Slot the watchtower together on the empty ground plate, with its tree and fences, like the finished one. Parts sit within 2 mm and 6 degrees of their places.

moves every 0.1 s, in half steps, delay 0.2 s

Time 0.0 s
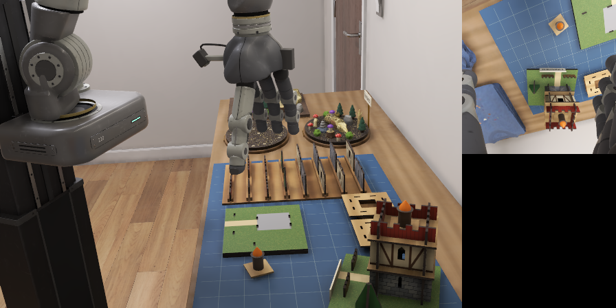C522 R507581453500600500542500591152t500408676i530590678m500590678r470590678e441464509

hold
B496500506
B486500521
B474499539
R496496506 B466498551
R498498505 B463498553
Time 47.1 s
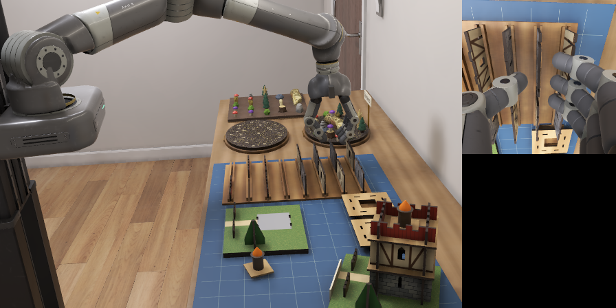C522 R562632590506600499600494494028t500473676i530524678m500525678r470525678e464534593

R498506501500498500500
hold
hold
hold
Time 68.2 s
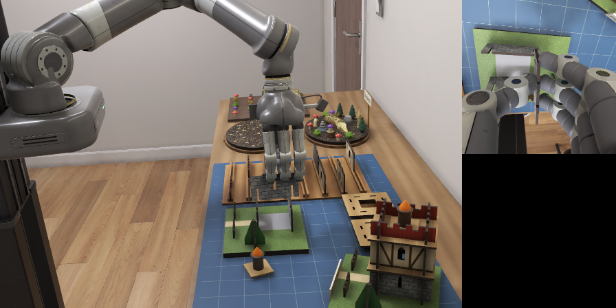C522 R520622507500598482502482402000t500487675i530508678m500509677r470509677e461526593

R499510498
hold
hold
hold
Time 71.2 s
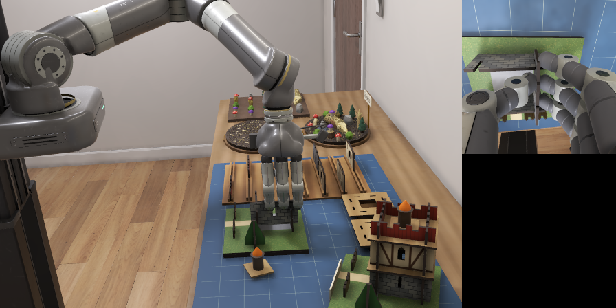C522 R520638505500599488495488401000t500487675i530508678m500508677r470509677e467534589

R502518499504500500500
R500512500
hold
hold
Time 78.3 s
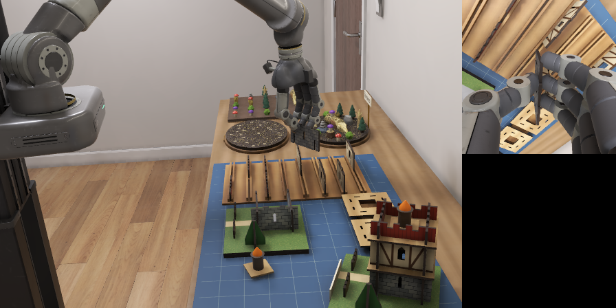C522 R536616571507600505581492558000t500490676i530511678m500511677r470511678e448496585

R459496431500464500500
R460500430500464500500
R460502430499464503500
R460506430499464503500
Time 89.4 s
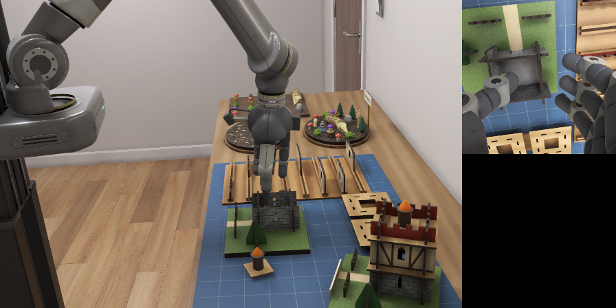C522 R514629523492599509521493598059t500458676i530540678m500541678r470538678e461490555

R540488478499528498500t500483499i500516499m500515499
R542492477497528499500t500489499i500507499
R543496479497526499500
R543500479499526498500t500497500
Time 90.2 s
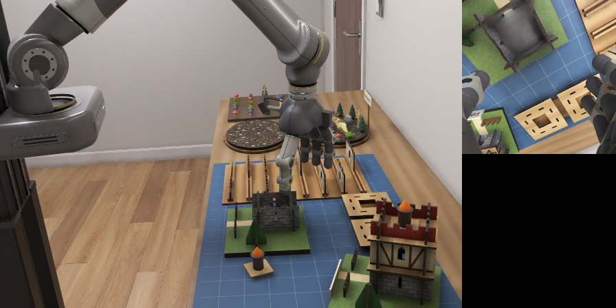C522 R532624513497600508559495580125t500424676i530573678m500573678r470573678e468499554

R542508475497526497500
R542508477498526496500
R542510481499528498500
R541512480497528499500
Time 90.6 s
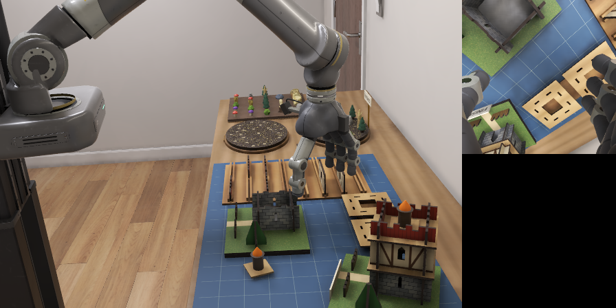C522 R542626508499600506575496567126t500424676i530573678m500573678r470573678e473507554

R540514478497526499500
R541514480497526499500
R541516480497526499500e521548493
R539518480497526499500
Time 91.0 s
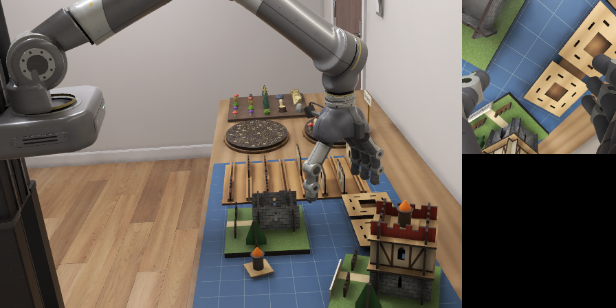C522 R551628504501600505587497549125t500424676i530573678m500573678r470573678e479515551

R539520480499528498500
R539520479499528498500
R537524479497526499500
R537528484497526499500
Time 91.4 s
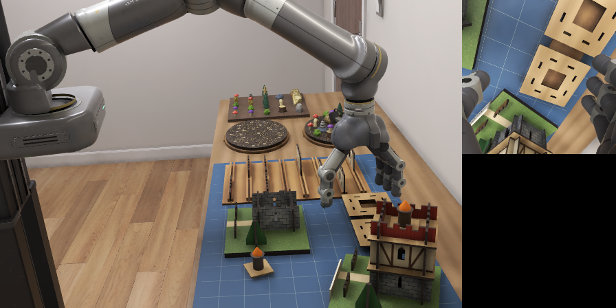C522 R560632500501600503596498530125t500424676i530573678m500573678r470573678e483526548

R533530485497526499500
R525530487497524499500
R516530491499520498500
R509524496499512498500
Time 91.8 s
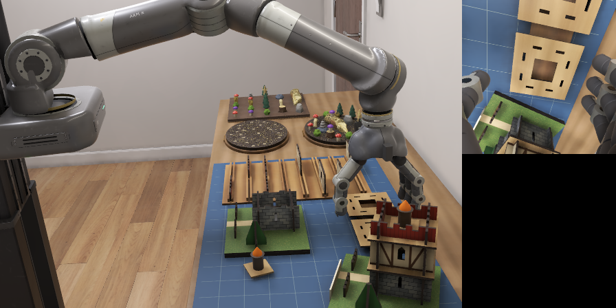C522 R568638496501600501600499509125t500424676i530573678m500573678r470573678e487537543

R504516498500508500500
R502510499
R500506500
hold
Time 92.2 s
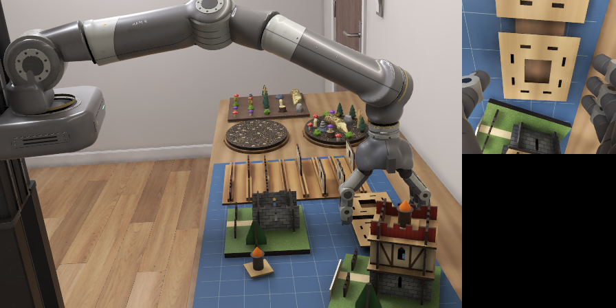C522 R571644494501600500600499499125t500424676i530573678m500573678r470573678e488543540

R498500501
hold
hold
R499514498t500503500i500497500m500497500r500497500
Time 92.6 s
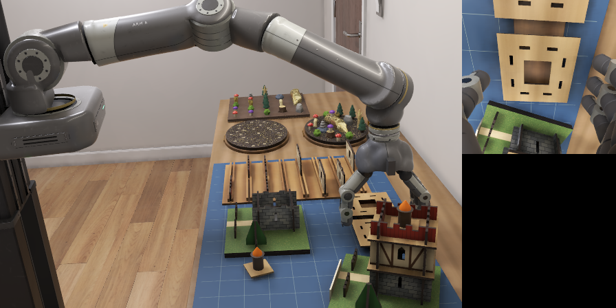C522 R571645494501600500600499497125t500424676i530573678m500573678r470573678e488544540

R497528499t500506501i500497501
R497532499t500502500i500498500
R500526500t500506501i500496501m500497501r500497501e500522504
R500518500t500499500i500500499m500499500r500499500e500518504
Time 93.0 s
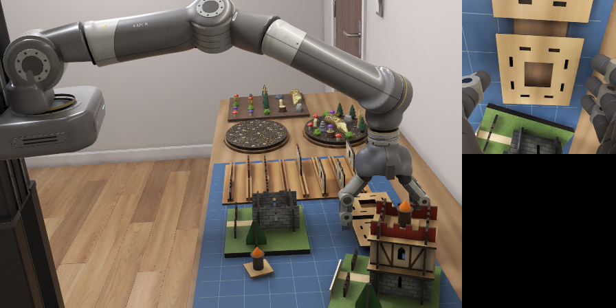C522 R571648494501600500600499497122t500426676i530571678m500572678r470572678e489545539

R500512500t500504500i500498500m500497500r500497500e501508497
Rt500498499i500501499m500501499r500501499
Ri500501500r500501500
Rm500502500r500502500
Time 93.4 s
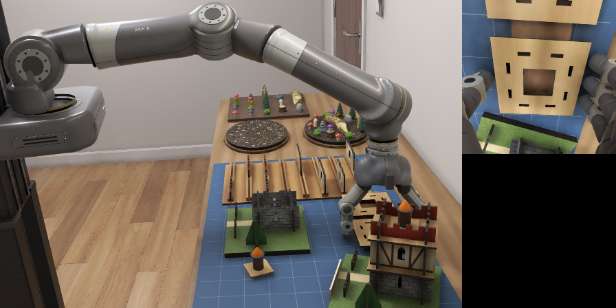C522 R571652494501600500600499497117t500429677i530569678m500569678r470569678e489549539

hold
R500500500t500505500i500495500m500495500r500495500
Rt500506500m500495500r500495500
Ri500495500m500495500r500495500
Ri500495500m500495500r500495500
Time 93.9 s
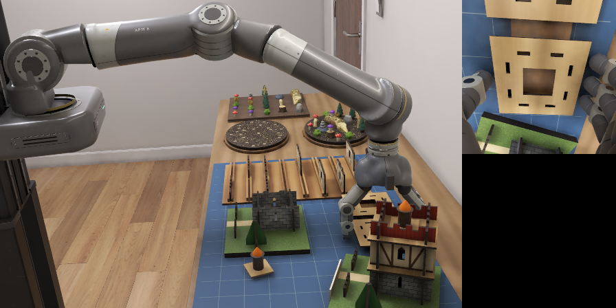C522 R571652494501600500600499497115t500429676i530568678m500568678r470568678e489549539

Ri500495500m500495500r500495500
Rt500502500i500495500m500495500r500495500
Rt500498500i500499500m500499500r500499500
Rt500505500i500498500m500498500r500498500
Rt500512501i500495500m500495500r500495500
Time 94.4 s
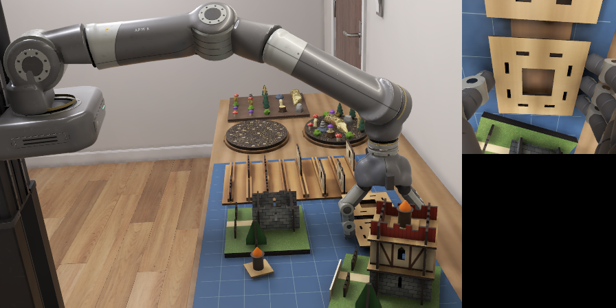C522 R571652494501600500600499497108t500432676i530563678m500563678r470563678e489549539

Rt500517501i500492501m500493501r500493501
R500498500m500492501
R496484502t500517500i500490500m500490500r500490500
R491466504
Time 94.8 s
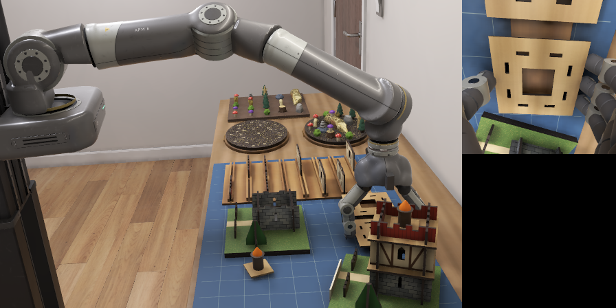C522 R571652494501600500600499497105t500434676i530562678m500562678r470562678e489549539

R473448512496500500500i500490500m500490500
R452440521494500501500
R435440531492500501500e469426584
R422448532489500500500e460428592
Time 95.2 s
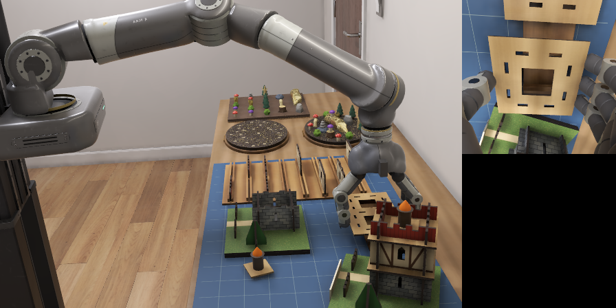C522 R566644496502600499600498498105t500433676i530561678m500561678r470561678e488542544

R415456535488500503500e453434591
R412460539488500503500e448442586
R410468539488500503500e444450581
R408474538488500503500e440456577
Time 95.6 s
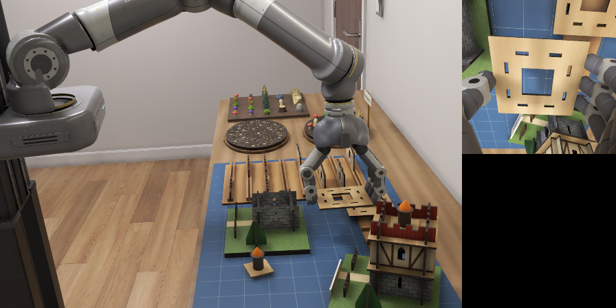C522 R549633503502600491600498498105t500433676i530561678m500561678r470561678e479525563

R406482539490500502500e438464573
R408492538490502502500
R419506534491502504500
R436518528493500503500
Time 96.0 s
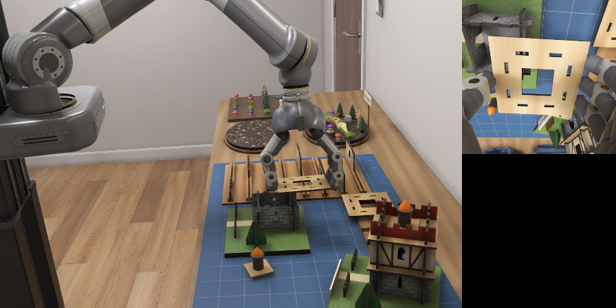C522 R531628510502599485600497498105t500433676i530561678m500561678r470561678e465514580

R461526515
R483526505
R496520500
R498512501
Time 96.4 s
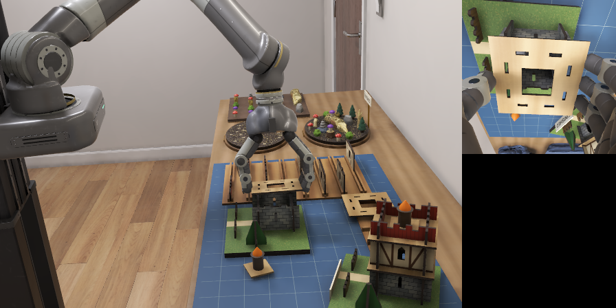C522 R517632516502598479600498498105t500433676i530561678m500561678r470561678e456512590

hold
hold
R502500499
hold
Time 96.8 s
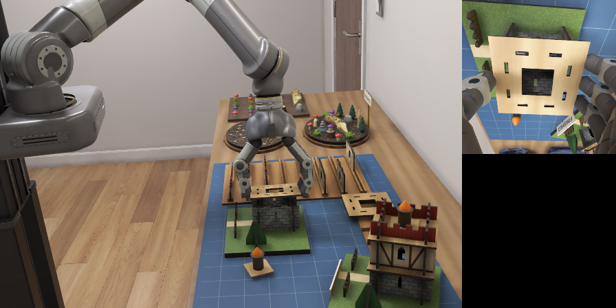C522 R516634516501598479600498498105t500433676i530561678m500561678r470561678e457513590

R500502500
R498506501501502502500
R499512498502502504500
R500510496
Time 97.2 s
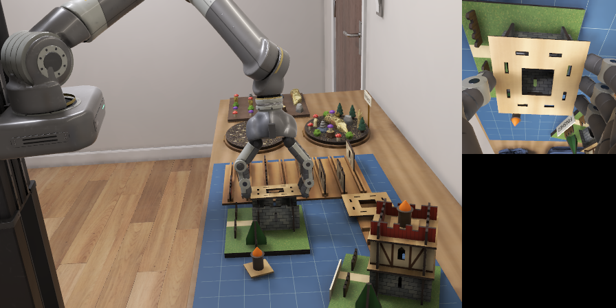C522 R516635516501598479600499498105t500433676i530561678m500561678r470561678e457513590

R500504496
R498500496502500499500
R499502494504500500500
R499506494512500501500e516490471
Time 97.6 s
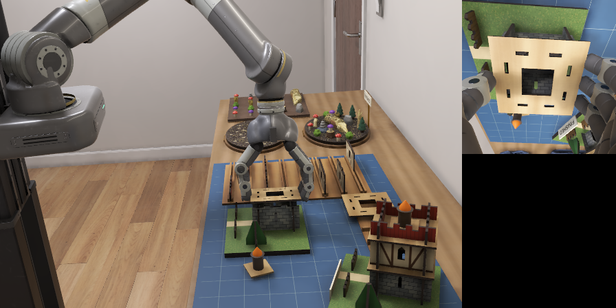C522 R516636516499598480600500497105t500433676i530561678m500561678r470561678e459514589

R499508494520500500500
R499508494523500498500
R500508496521500497500
R499506498513500499500
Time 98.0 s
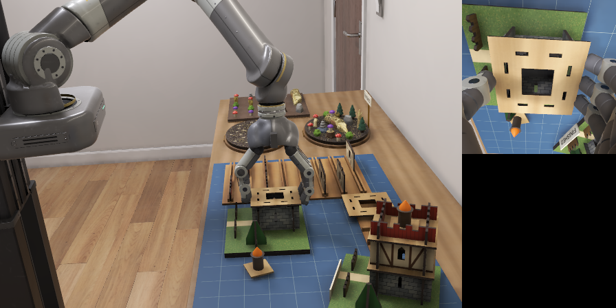C522 R516637515499600491600501497105t500433676i530561678m500561678r470561678e462512582

R499504503
hold
hold
R500502504502500499500
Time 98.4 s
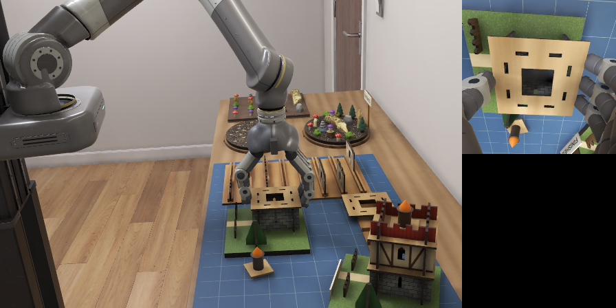C522 R516638515500600499600500497105t500433676i530561678m500561678r470561678e465508575

hold
R501504502503500501500
R500504500503500501500
R502504499
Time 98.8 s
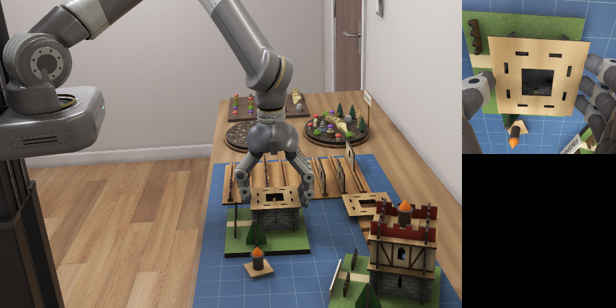C522 R516638515500600500600500497105t500433676i530561678m500561678r470561678e465508574

R501504497
R501504497
hold
hold
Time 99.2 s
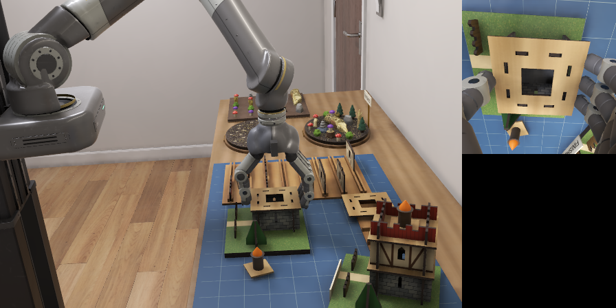C522 R516639515500600501600500497105t500433676i530561678m500561678r470561678e466508573

Rt500513501i500493501m500494501r500494501
R500500500t500504500i500498500m500498500r500498500
Rt500499500i500501500m500501500r500501500
Rt500498500i500502500m500502500r500502500
Rt500497500i500503500m500503500r500503500
Rt500496500i500504500m500504500r500504500
R500492500t500490500i500510500m500510500r500510500
R500482500t500495500e493494505
R500472500i500506500m500506500e490490507
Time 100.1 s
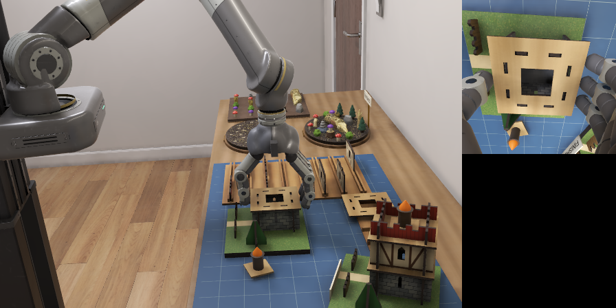C522 R516639515500600501600500497111t500429675i530564678m500564678r470564678e466508573

R500470500t500501500r500502500
R500480500
hold
R500500500
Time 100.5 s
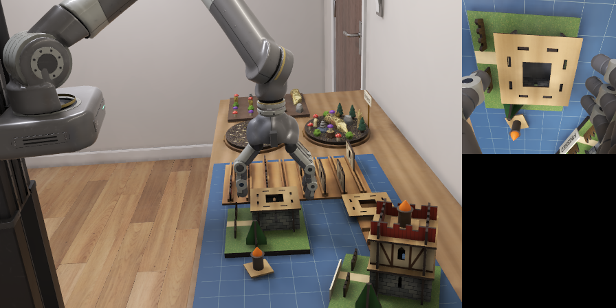C522 R516633515500600501600500497123t500425676i530572678m500572678r470572678e464506574

hold
R500498500t500506500i500496500m500496500r500496500
R501490502t500513500i500488500m500488500r500488500
R504482505r500488500
R511480515t500509500i500488500m500488500r500488500
R520480526t500505500i500488500m500488500r500488500
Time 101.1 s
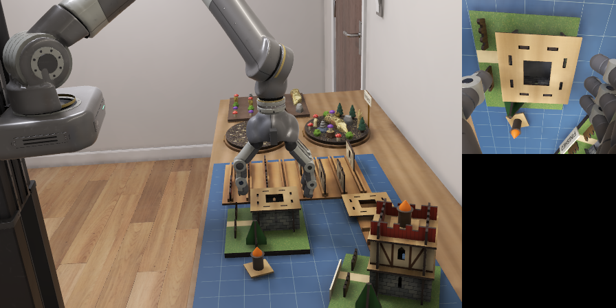C522 R516632515500600501600500497115t500430676i530568678m500568678r470569678e463505574

R528484534499500498500t500504500i500488500m500488500r500488500
R530488539t500506500i500488500m500488500r500488500
R531492541501500497500t500508500i500488500m500488500r500488500
R534496542t500510500i500488500m500488500r500488500e496514521
